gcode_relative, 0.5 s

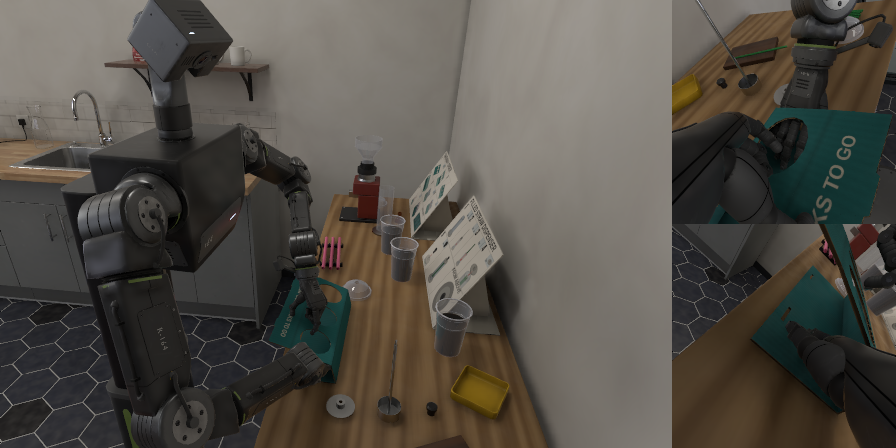R 301 7 -10, 1 -2 -100, 0 100 -2, 27, tips 47 87 63, 22 121 80, 2 131 82, -15 122 80, -34 103 72. L 258 118 103, -32 -15 -93, -82 54 19, 43, tips 12 -2 99, 13 -78 101, 5 -37 62, -9 -34 56, -18 -33 50. Base. Camera 478 -725 808, -14 89 -43, 98 17 2

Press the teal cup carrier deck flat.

T1 G91 G1 X0.3 Y-0.1 Z-0.1 A0.0 B0.0 C0.0 S12.7
T1 M100 (middle) 1.7 0.8 -0.2
T1 M100 (ring) 0.0 -1.8 2.4
T1 M100 (little) 1.0 -1.3 3.5
T2 G91 G1 X-5.0 Y-1.9 Z-26.7 A8.6 B-4.8 C0.9 S43.7
T2 M100 (thumb) -0.2 -1.3 -0.3
